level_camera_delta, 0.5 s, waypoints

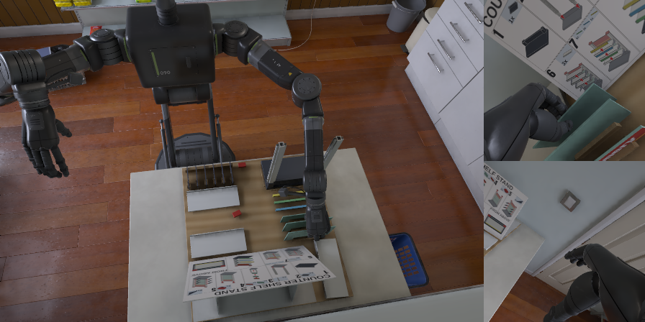R -422 703 399, 0 100 0, 15 0 -99, 96, tips 15 -12 123, 21 106 124, 4 106 125, -13 107 122, -28 104 102. L 292 1067 309, 18 98 0, -3 0 100, 0, tips 16 -41 124, 21 -54 125, 4 -52 125, -13 -50 122, -28 -50 110. Base. Camera 1981, 4 88 48, 100 -4 0

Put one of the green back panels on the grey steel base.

R500500500500500500500 L500482500500500500500t502480492i499513495m500506497r501504498l501501499 B500500500
